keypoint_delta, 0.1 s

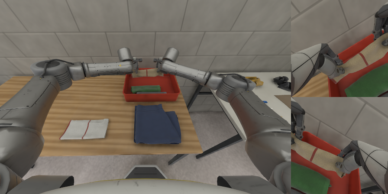R 103 456 681, -14 98 11, -1 -11 99, 0, tips 18 48 131, 26 63 136, 5 63 136, -11 56 131. L -72 456 684, 14 98 11, -3 12 -99, 1, tips 16 -35 135, 25 -52 135, 9 -53 136, -11 -51 132. Base. Head 0 49. Camera 642, 0 75 66, 100 0 0

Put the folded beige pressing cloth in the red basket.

R506501530500501507501499507t502524488i496478491m500487494r500499499 L504501530501500512501500503t505463483i494520490m496512493r500499500 B500500500
